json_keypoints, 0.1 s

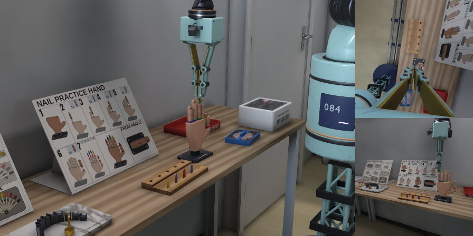R 435 -365 252, 2 0 -100, 3 -100 0, 0. Camera 1794 505 623, -78 -55 -28, -58 82 0
{"arm": {"points": [432.5, -365.4, 371.8, 434.6, -355.3, 251.8, 435.3, -375.6, 251.8]}}

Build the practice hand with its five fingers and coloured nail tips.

{"arm": {"points": [406.6, -383.8, 396.8, 406.5, -374.1, 276.7, 406.8, -394.5, 276.8]}}
